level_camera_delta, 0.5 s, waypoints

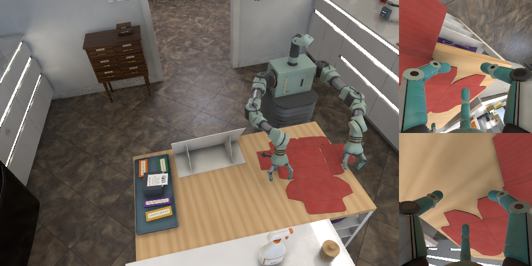R 344 1319 909, 2 96 -29, 84 14 53, 95, tips 0 -56 147, 48 28 147, -48 28 147. L 750 1323 950, -6 89 -46, 91 -14 -39, 63, tips 0 40 142, 34 -20 142, -34 -20 142. Base. Camera 1370, -6 72 69, 100 8 0

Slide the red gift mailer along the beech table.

R510520519500500500501t500500500i500500500m500500500 L495520518500500500501t500500501i500500500m500500500 B500500500
